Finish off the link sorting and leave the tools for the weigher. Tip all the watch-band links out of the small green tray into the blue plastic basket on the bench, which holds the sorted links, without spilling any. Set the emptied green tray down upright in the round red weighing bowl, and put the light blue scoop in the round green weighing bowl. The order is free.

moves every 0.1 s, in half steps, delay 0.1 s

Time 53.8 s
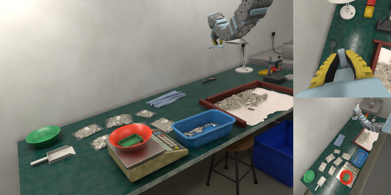C522 R641597737527587542585499448018e626555655

hold
hold
hold
hold
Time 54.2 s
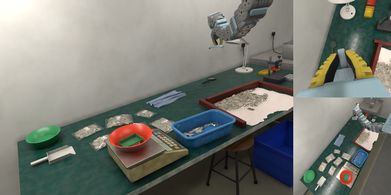C522 R641597737527587542585499448018e626555655

hold
hold
B497500500
B492500500
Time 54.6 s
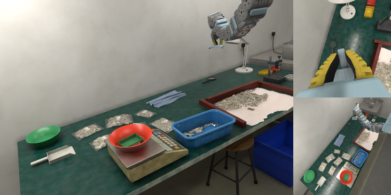C522 R641597737527587542585499448018e626555655

B487500500
B482500500
B478500500
B474500501
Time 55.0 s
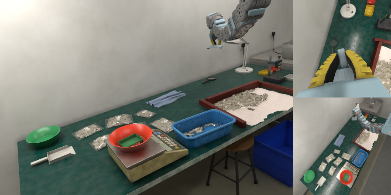C522 R637597735527587542585499448018e622555652

B471500501
B467500500
B462500500
B458500501
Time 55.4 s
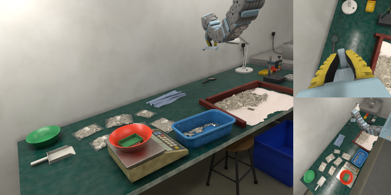C522 R626597728527587542585499448018e611555646

B455500501
B452501500
B449501500
B446500501
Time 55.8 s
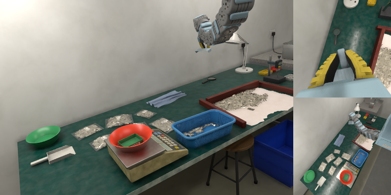C522 R609597718527587542586499448018e593555636

B443500501
B440500501
B437500501
B435501501
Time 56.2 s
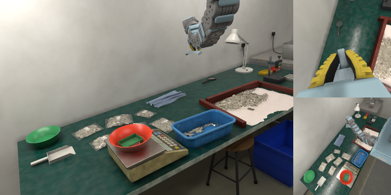C522 R586597706527587542586499448018e571555623

B433501501
B431500501
R500500500 B430500501
B428501501
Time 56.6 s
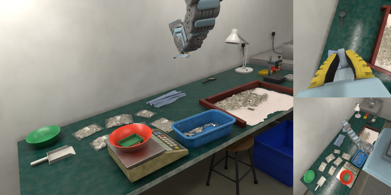C522 R560597691526587542586499449018e546555609

B427501501
B426501500
B426501500
B426501501
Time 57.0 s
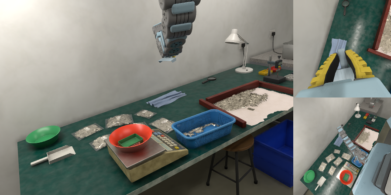C522 R532597675526587542586499449018e517555593

B426501501
B425501501
B425501501
B426501501
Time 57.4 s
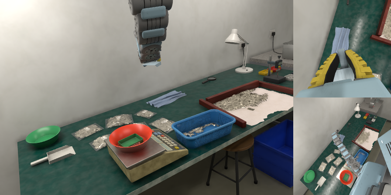C522 R503597658526587542586499449018e489555576

B428501501
B430501501
B431501501
B432501501
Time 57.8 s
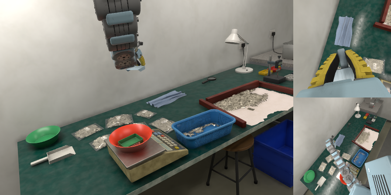C522 R475597642526587542586499449018e461555560

B433501501
B436502501
B439502501
B441501501
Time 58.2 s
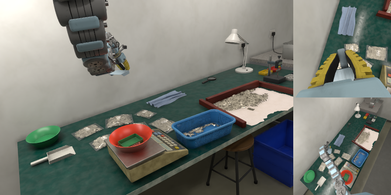C522 R449597628526587542586499450018e435555545

B444501500
B447501500
B450501501
B453501501
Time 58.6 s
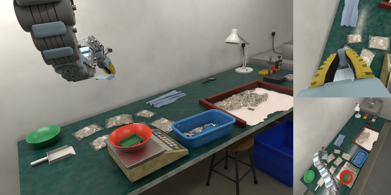C522 R427597615526587542586499450018e413555532

B457501501
B460501500
B464501500
B468501500
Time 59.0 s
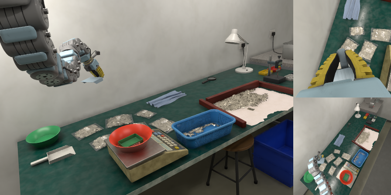C522 R410597605526587542587499450018e396555523

B473500501
B477500501
B481501500
B485501500
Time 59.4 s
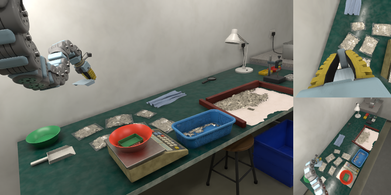C522 R399597599526587542587499450018e385555516

B489500500
B493500500
hold
hold
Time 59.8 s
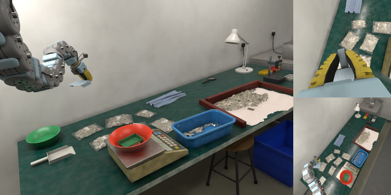C522 R394597596526587542587499450018e381555514

hold
hold
hold
hold
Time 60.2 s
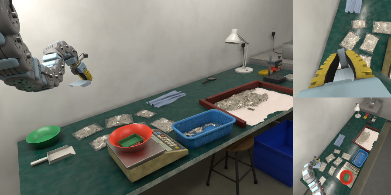C522 R394597596526587542587499450018e381555514

R500506500e500506500
R500514500e500514500
R500524500e500524500
R500530500e500532500
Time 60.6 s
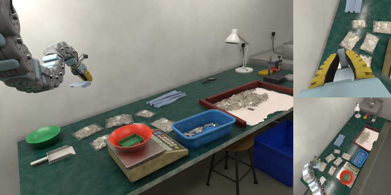C522 R394598596526587542587499450018e381557514

R498536500e496540499
R500544500e496548501
R500552500e496554501
R500558500e496556499
